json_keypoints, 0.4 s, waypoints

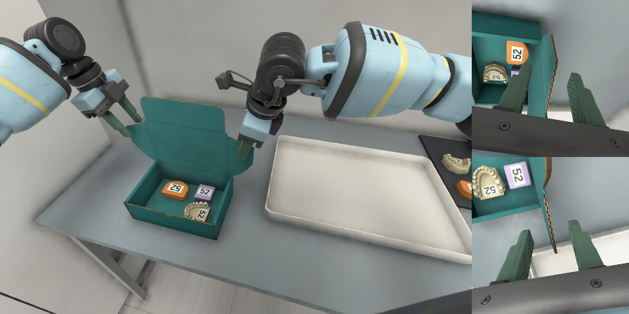R 535 -111 1046, 27 18 -95, 88 -44 16, 42. L 666 155 1048, 2 -33 -94, 88 -44 17, 42. Base. Head -11 44. Camera 171 -16 1366, 71 -14 -69, -20 -98 0
{"right": {"points": [502.6, -132.4, 1159.5, 507.3, -97.3, 1040.8, 561.8, -124.5, 1050.9]}, "left": {"points": [663.6, 194.3, 1161.6, 693.4, 140.9, 1053.8, 638.2, 168.1, 1043.1]}, "base": [0.0, 0.0, 0.000], "head": [-0.199, 0.760]}

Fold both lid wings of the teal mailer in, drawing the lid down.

{"right": {"points": [505.0, -128.1, 1139.9, 511.9, -94.1, 1021.6, 562.1, -119.1, 1031.0]}, "left": {"points": [660.2, 187.4, 1140.4, 686.6, 135.6, 1032.1, 639.5, 159.4, 1022.5]}, "head": [-0.201, 0.760]}
